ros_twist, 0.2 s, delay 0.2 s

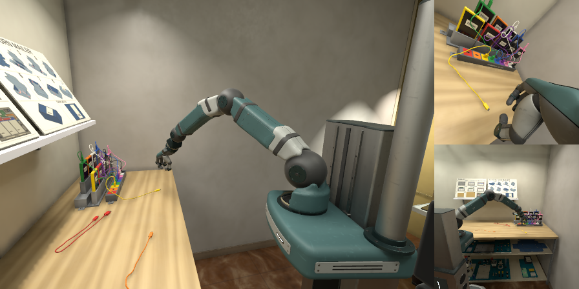R 568 -508 130, -5 -7 -100, 78 -63 0, 12, tips 17 28 106, 18 66 107, 7 43 74. Base. Camera 341 574 501, -4 -98 -20, -100 4 3

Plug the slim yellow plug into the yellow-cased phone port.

twist: {linear: {x: 0.003, y: 0.000, z: 0.000}, angular: {x: 0.00, y: 0.00, z: 0.00}}
gripper: {position: 0.012}
thumb: {thumb_x: 0.000, thumb_y: 0.000, thumb_z: 0.000}
index: {index_x: 0.000, index_y: 0.000, index_z: 0.000}
middle: {middle_x: 0.000, middle_y: 0.000, middle_z: 0.000}
cmd_vel: {linear: {x: 0.168, y: 0.000}, angular: {z: 0.00}}
